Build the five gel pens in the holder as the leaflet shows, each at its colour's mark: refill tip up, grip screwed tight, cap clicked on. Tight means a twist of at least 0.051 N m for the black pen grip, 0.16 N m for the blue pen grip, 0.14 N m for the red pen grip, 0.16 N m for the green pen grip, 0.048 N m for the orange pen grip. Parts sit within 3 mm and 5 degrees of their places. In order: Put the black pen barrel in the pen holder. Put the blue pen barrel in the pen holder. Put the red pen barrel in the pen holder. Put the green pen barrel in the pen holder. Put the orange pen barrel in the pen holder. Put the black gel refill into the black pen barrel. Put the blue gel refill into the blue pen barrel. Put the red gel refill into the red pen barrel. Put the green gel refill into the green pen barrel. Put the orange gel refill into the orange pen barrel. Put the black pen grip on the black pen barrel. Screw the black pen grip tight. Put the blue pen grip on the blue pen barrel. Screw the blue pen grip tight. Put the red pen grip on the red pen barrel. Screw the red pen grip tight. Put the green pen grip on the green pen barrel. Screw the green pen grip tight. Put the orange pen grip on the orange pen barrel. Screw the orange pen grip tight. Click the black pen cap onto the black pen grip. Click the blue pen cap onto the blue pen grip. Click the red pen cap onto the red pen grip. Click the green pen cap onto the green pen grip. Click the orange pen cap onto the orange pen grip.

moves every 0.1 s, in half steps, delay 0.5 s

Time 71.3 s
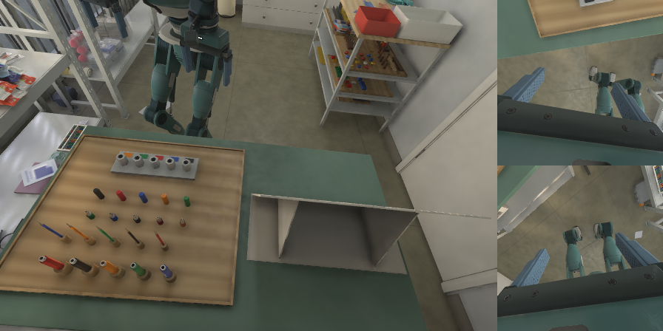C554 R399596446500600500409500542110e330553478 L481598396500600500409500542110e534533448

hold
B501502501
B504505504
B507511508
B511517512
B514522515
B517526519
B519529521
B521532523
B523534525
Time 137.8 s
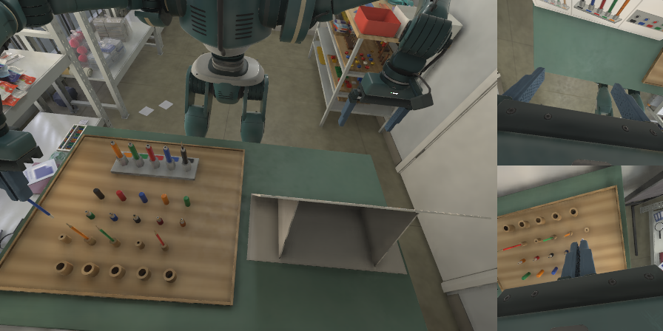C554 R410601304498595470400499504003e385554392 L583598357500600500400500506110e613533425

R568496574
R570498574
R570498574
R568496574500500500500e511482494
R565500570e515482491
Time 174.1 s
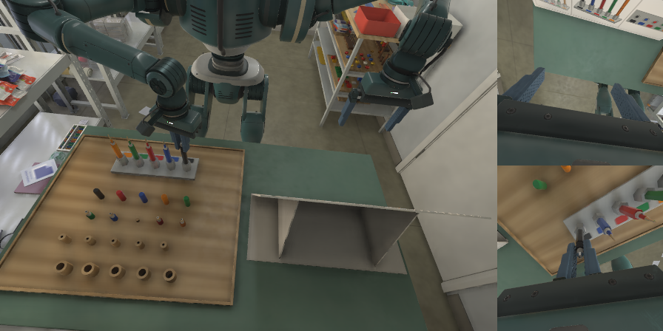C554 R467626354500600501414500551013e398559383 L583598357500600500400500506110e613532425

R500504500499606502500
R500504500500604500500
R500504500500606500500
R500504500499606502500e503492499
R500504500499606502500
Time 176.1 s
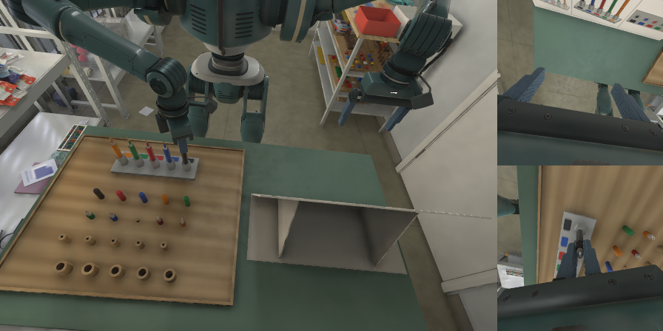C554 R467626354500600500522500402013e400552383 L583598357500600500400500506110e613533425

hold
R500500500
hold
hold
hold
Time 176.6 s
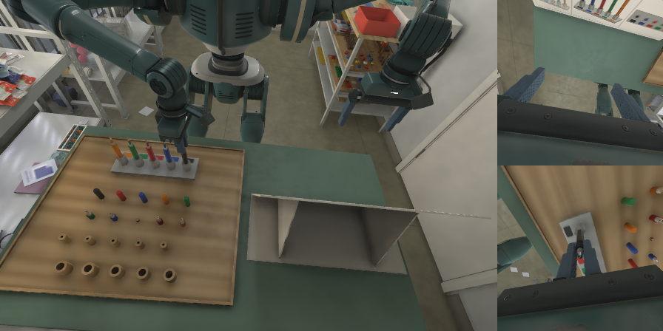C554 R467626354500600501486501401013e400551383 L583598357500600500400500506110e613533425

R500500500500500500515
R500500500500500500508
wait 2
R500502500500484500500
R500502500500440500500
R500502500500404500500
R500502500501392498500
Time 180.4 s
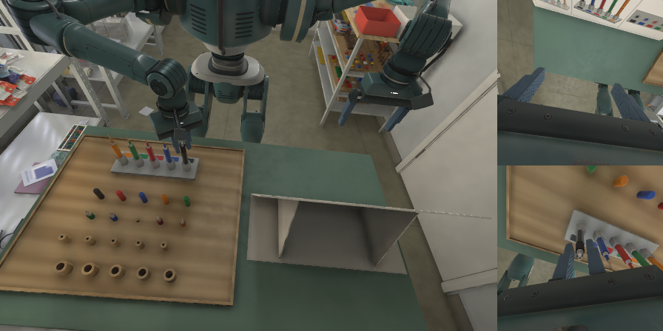C554 R467627354500600501416501446021e398562383 L583598357500600500400500506110e613533425

hold
R500500500500518500500e503494499
R500500500500560500500
R500500500499594502500
R500500500499608502500
R500500500500610500500e502490501
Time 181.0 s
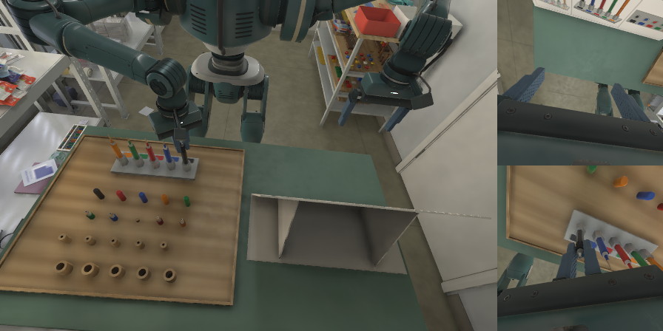C554 R467626354500600501416501446013e398562383 L583598357500600500400500506110e613533425

R500500500500610500500
R503500499500610500500
R501500498500608500500
R500500500499610502500
R500500500499610502500
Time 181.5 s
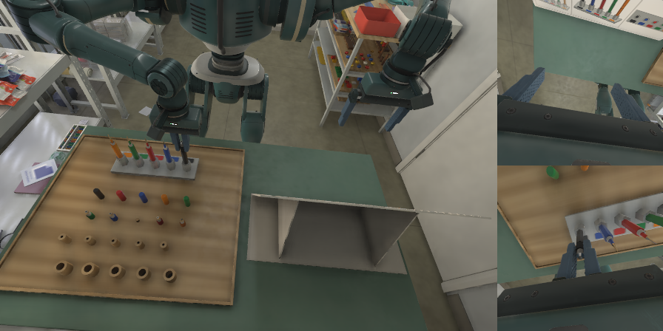C554 R467627354500600501403500525013e398560383 L583598357500600500400500506110e613533425

R501500498497610501500e500492500
R501500498498610499500
R501500498500610500500
R501500498499610502500e502490501
R501500498499610502500
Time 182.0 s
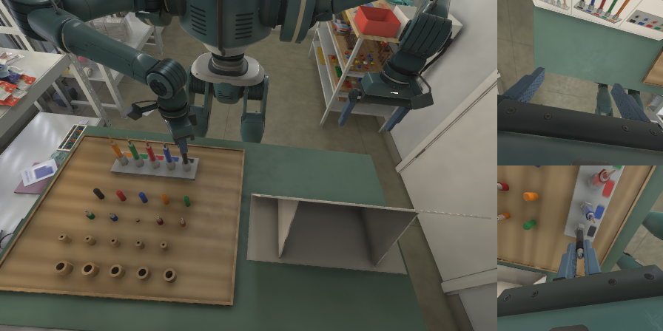C554 R467627354500600501473499596013e398559383 L583598357500600500400500506110e613533425

R500500500499610502500
R500500500497610501500
R500500500499608502500
R501500498499610502500e504488500
R501500498499610502500
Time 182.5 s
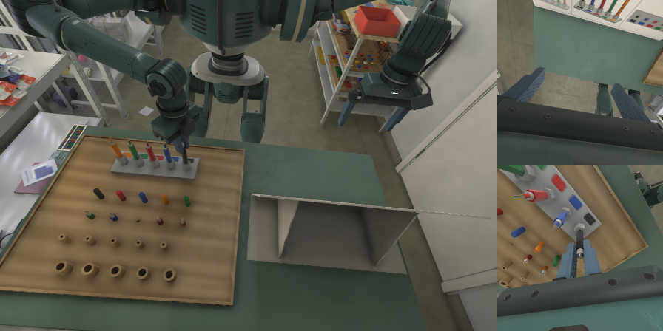C554 R467627354500600501570499572013e399557383 L583598357500600500400500506110e613533425

R500500500499610502500
R500500500499610502500
R500500500500610500500e502488501
R500500500500610500500
R500500500499610502500
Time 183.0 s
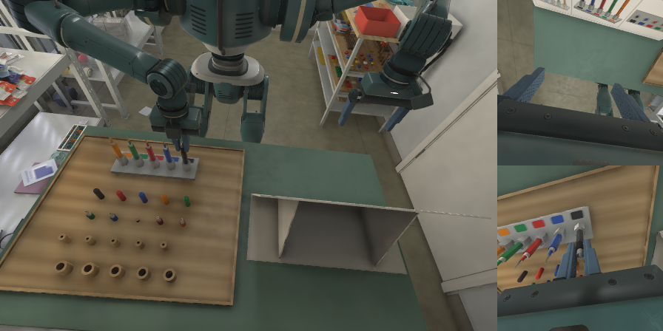C554 R467627354500600501597500476013e399555383 L583598357500600500400500506110e613533425

R500500500499608502500
R500500500500592500500
R500500500500550500500
hold
hold
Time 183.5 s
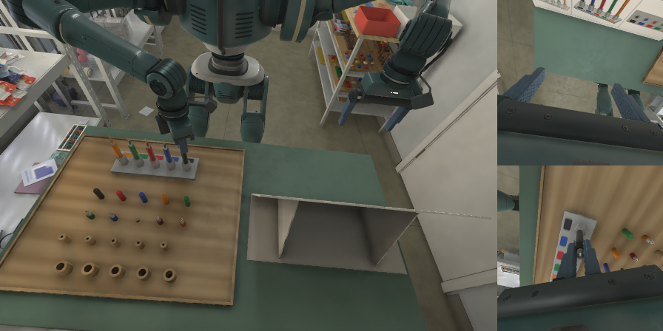C554 R467627354500600501528501404013e400553383 L583598357500600500400500506110e613533425

R500500500500500500514
R500500500500500500508
hold
hold
R500500500500498500500
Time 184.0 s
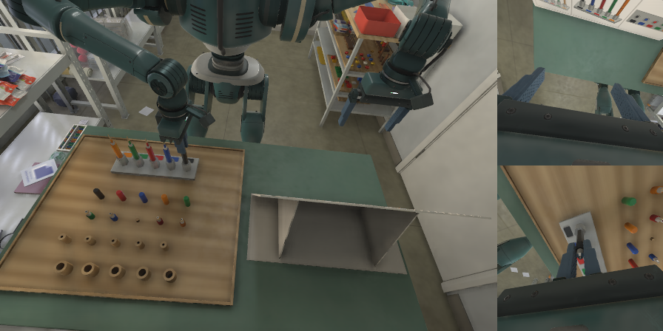C554 R467627354500600501485501401013e400552383 L583598357500600500400500506110e613533425

R500500500500466500500
R500500500501424498500
R500500500501404498500e497502501
R500502500500400500500
R500500500500398500500
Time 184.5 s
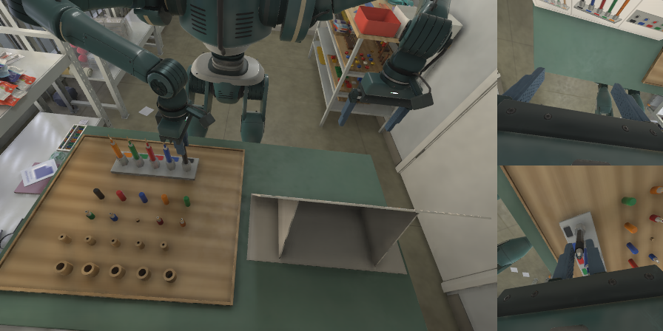C554 R467627354500600501489501401021e400552383 L583598357500600500400500506110e613533425

R500500500500398500500
R498500499501398498500
R500500500501398498500
R500500500498398499500
R500500500498398499500
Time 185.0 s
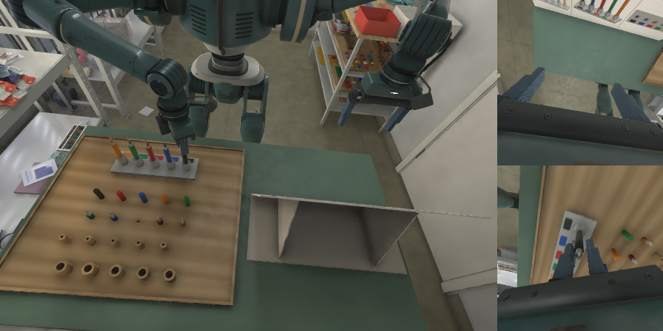C554 R467627354500600501565501424021e400554383 L583598357500600500400500506110e613533425

R500500500501398498500e500500500
R500500500501400498500
R500500500500398500500
R500502500500398500500
R500500500500400500500
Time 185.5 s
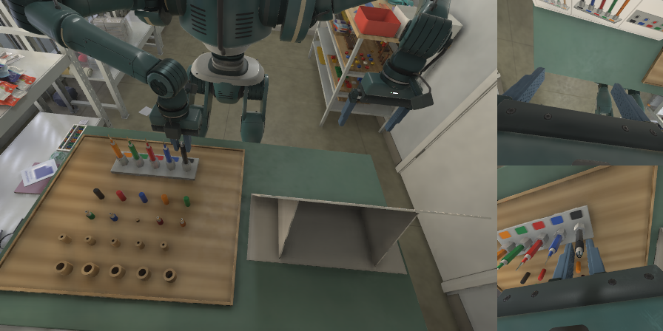C554 R467627354500600500599500512021e399557383 L583598357500600500400500506110e613533425

R500500500501400498500
R500500500501398498500
R500500500500398500500
R500500500500398500500e500498500
R500500500501398498500
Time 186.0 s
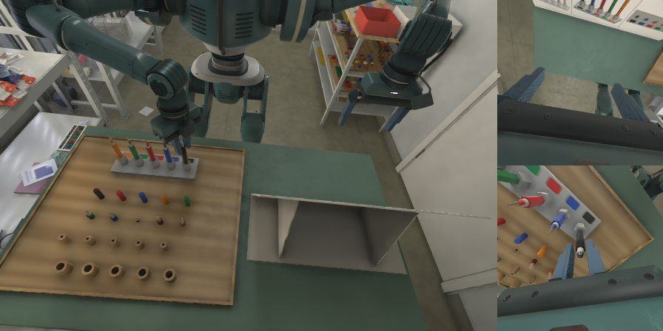C554 R467627354500600501538499592021e399558383 L583598357500600500400500506110e613533425

R500500500501398498500
R500500500500400500500
R500500500500398500500
R500500500501398498500
R500500500501398498500
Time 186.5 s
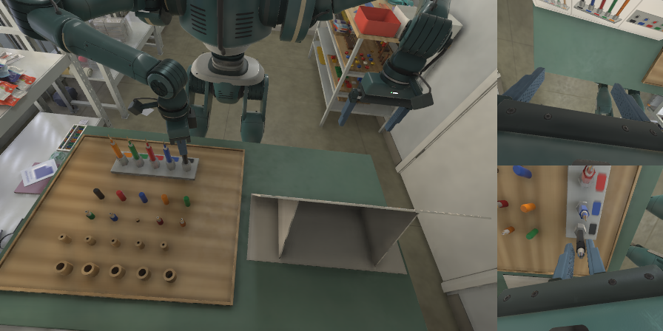C554 R467627354500600501445499584021e398559383 L583598357500600500400500506110e613533425

R500500500500398500500e500498500
R500500500500398500500
R500500500501402498500
R500500500501434498500
R500500500500474500500
